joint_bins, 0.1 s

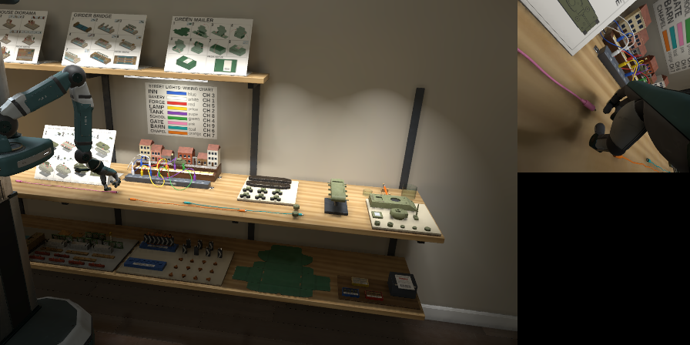R joints -50 54 132 -47 -28, 332 321 32, 30 -9 -95, 30 95 0, 12, tips 17 28 107, 18 66 107, 6 44 74. Torso joints 787. Base. Camera 1280 -1374 822, -12 93 -35, 99 15 4

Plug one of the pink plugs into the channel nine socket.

125 131 126 124 120 33 128 128 128 128 128 128 128 128 128 128 128 128 128
